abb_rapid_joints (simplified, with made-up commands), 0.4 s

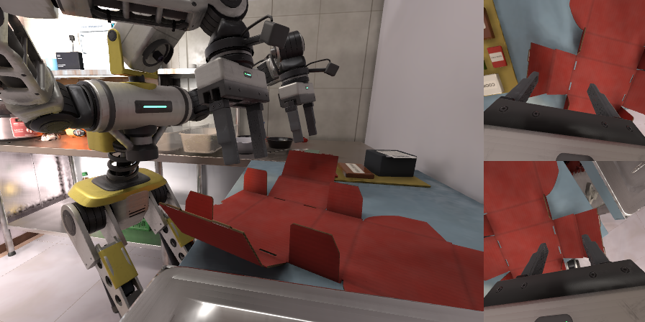R joints 122 31 -106 94 -78 85 60, 496 -137 178, 26 -6 -96, -3 -100 6, 65. L joints 120 36 -103 97 -80 87 59, 485 154 176, 25 6 -97, 0 -100 -6, 93. Torso joints 283. Base. Camera 677 -424 249, -53 81 -24, 83 55 1
T_ROB_R: MoveAbsJ [122.0,31.3,-106.4,93.9,-78.0,84.8,60.3], v10, fine, tool0;
T_ROB_R: g_MoveTo 65.0;
T_ROB_L: MoveAbsJ [120.0,35.7,-103.0,97.4,-79.8,87.5,59.2], v10, fine, tool0;
T_ROB_L: g_MoveTo 93.2;
Set_torso [282.5];
Set_base [0.0,0.0,0.0];

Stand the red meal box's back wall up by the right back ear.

T_ROB_R: MoveAbsJ [110.9,18.1,-106.3,65.8,-80.1,79.3,46.5], v300, fine, tool0;
T_ROB_R: g_MoveTo 28.4;
T_ROB_L: MoveAbsJ [112.3,21.4,-104.3,88.7,-81.5,79.7,65.1], v300, fine, tool0;
T_ROB_L: g_MoveTo 107.3;
Set_base [0.0,0.1,0.0];
